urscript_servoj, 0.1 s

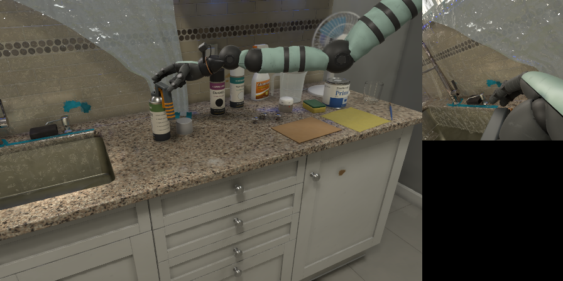R joints -93 39 58 2 -26 66, -70 808 1137, -56 66 -50, 72 69 10, 89, tips 15 -3 124, 25 96 125, 5 106 125, -11 41 63, -27 38 58. Torso joints 524. Base. Camera -1006 471 1405, 88 17 -44, 18 -98 -3
servoj([-1.6231, 0.6738, 1.0050, 0.0323, -0.4563, 1.1494])
rq_move(18)
set_thumb([0.015, -0.003, 0.124])
set_index([0.025, 0.096, 0.125])
set_middle([0.005, 0.106, 0.125])
set_ring([-0.011, 0.041, 0.063])
set_little([-0.027, 0.038, 0.058])
set_torso([0.524])
set_base([0.000, 0.000, 0.0000])

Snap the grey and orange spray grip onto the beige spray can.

servoj([-1.6153, 0.6532, 1.0713, 0.0247, -0.5024, 1.1490])
rq_move(0)
set_thumb([0.015, -0.012, 0.123])
set_index([0.026, 0.104, 0.125])
set_ring([-0.012, 0.040, 0.065])
set_little([-0.027, 0.038, 0.059])
set_base([0.000, 0.000, -0.0001])
